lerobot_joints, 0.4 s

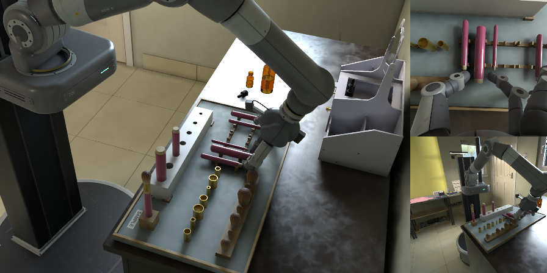R joints -8 58 15 76 -34 86 -101, 576 173 39, -41 -8 -91, -17 99 -1, 37, tips 0 -31 175, 30 125 157, 0 29 178, -30 125 157. Torso joints 719. Base. Camera 893 -697 865, -36 68 -64, 87 49 3
{"j1.pos": -8.1, "j2.pos": 58.2, "j3.pos": 14.7, "j4.pos": 76.0, "j5.pos": -34.3, "j6.pos": 85.5, "j7.pos": -101.0, "grip.pos": 24, "thumb_x.pos": 0.0, "thumb_y.pos": -31.4, "thumb_z.pos": 175.4, "index_x.pos": 30.3, "index_y.pos": 124.7, "index_z.pos": 156.8, "middle_x.pos": 0.0, "middle_y.pos": 29.1, "middle_z.pos": 178.1, "ring_x.pos": -30.3, "ring_y.pos": 124.5, "ring_z.pos": 157.1, "t1.pos": 718.8, "forward.pos": 0.0, "left.pos": 0.0, "turn_left.pos": 0.0}

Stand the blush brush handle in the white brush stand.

{"j1.pos": -8.1, "j2.pos": 58.2, "j3.pos": 14.7, "j4.pos": 76.0, "j5.pos": -34.3, "j6.pos": 85.5, "j7.pos": -101.0, "grip.pos": 16, "thumb_x.pos": 0.0, "thumb_y.pos": -25.2, "thumb_z.pos": 176.4, "index_x.pos": 30.3, "index_y.pos": 124.7, "index_z.pos": 156.7, "middle_x.pos": 0.0, "middle_y.pos": 21.0, "middle_z.pos": 178.1, "ring_x.pos": -30.3, "ring_y.pos": 124.3, "ring_z.pos": 157.9, "t1.pos": 718.8, "forward.pos": 0.0, "left.pos": 0.0, "turn_left.pos": 0.0}
